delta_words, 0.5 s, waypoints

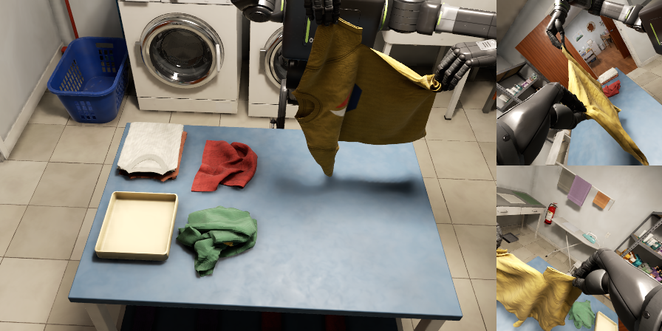R 188 504 920, 21 95 -23, 14 -26 -96, 0, tips 15 42 125, 22 52 126, 4 50 127, -12 47 122, -28 49 109. L 477 657 907, -43 90 -2, 90 43 5, 0, tips 15 -43 124, 22 -55 127, 5 -51 125, -13 -47 122, -28 -49 109. Base. Camera 1034, 1 73 69, 100 -2 0

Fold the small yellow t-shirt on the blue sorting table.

R right 0t507546470i496472485m502483490r500500500 L right 0t506456471i497528486m500513493r500500500l500500500 B500500500
